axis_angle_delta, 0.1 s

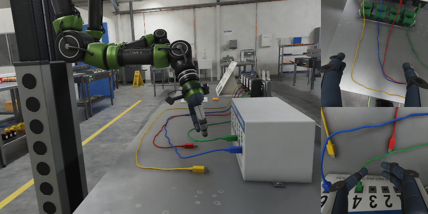R 550 -267 932, 22 9 -97, -20 98 4, 30, tips 0 -24 146, 12 23 146, -12 23 147. L 457 279 1047, 50 8 -87, 12 -99 -2, 126, tips 0 75 145, 12 -74 147, -12 -74 147. Base. Camera 555 -1018 1160, -17 96 -20, 99 16 -6

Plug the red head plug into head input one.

right position: -5.0 3.1 -1.3; rotation: 0.04 -1.00 0.00 9.6; gripper: 3.0; thumb: 0.0 0.0 0.0; index: 0.0 0.0 0.0; middle: 0.0 -0.1 0.0
left position: 0.0 0.0 0.0
base: 0.0 0.0 0.0
